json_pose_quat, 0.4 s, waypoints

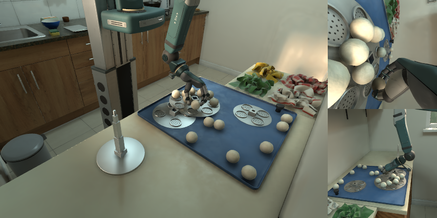R 488 -127 55, 37 -63 -68, 87 50 1, 35, tips 15 20 124, 21 69 126, 4 70 125. Base. Camera 701 -770 494, -40 70 -59, 85 52 3
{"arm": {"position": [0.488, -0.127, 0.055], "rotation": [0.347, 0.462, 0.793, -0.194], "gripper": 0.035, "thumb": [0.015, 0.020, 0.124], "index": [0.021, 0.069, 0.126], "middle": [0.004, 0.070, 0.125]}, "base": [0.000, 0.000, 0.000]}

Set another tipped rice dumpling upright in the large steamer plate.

{"arm": {"position": [0.497, -0.123, 0.058], "rotation": [0.244, 0.551, 0.785, -0.145], "gripper": 0.019, "thumb": [0.016, 0.024, 0.124], "index": [0.021, 0.066, 0.125], "middle": [0.004, 0.069, 0.125]}}
